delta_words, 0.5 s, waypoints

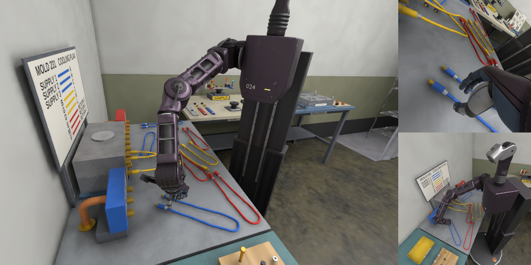R -60 520 488, -10 99 -10, 32 12 94, 26, tips 13 20 104, 20 58 105, 5 58 105, -8 34 56, -18 33 50. Base. Camera 572, 3 44 90, 100 -7 0

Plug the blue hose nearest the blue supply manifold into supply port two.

R left 16 down 37 away 7 ccw 3 close 1t500500500i500499500m500500500r500500500l500500500 B500500500
